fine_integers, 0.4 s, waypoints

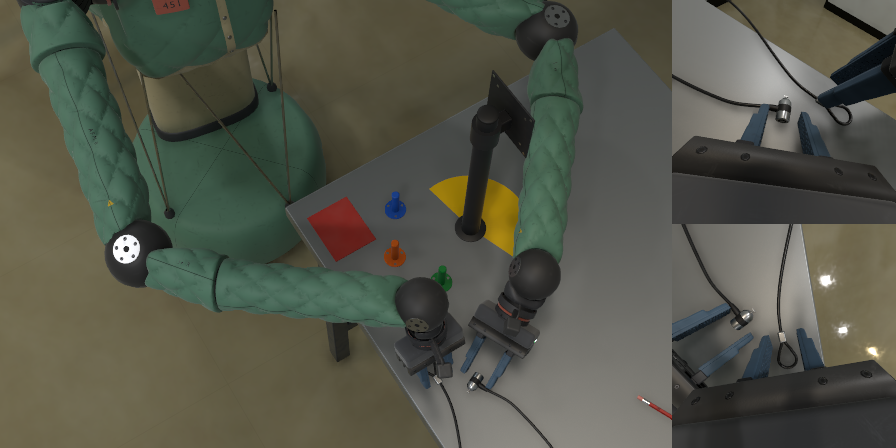R 971 145 39, 28 4 -96, 15 -99 0, 35. L 994 220 17, 42 -65 -63, -84 -54 0, 42. Camera 1498 -179 1842, -43 14 -89, 38 92 -4
97132,14544,3925,-30834,-2305,-4389,3550,99421,22011,1710,22080,-12075,10475,4158

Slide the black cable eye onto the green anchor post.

97149,14559,3933,-30826,-2310,-4383,3550,99429,21971,1758,22051,-12105,10576,158
